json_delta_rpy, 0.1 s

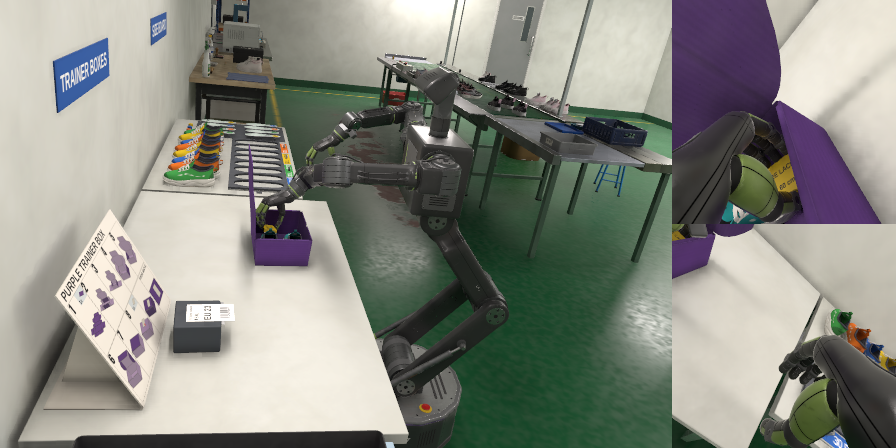R 378 -369 166, 4 1 -100, 98 20 4, 57, tips 15 11 124, 21 83 125, 4 83 125, -13 83 121, -28 86 109. L 560 -2 54, 13 22 -97, -98 -12 -16, 40, tips 15 -17 125, 21 -72 125, 4 -72 126, -13 -70 122, -28 -68 109. Base. Camera 506 1795 839, -9 -92 -39, -99 5 12

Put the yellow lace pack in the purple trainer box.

{"left": {"position": {"x": 0.1, "y": 0.1, "z": -2.0}, "grip": 0.26}}
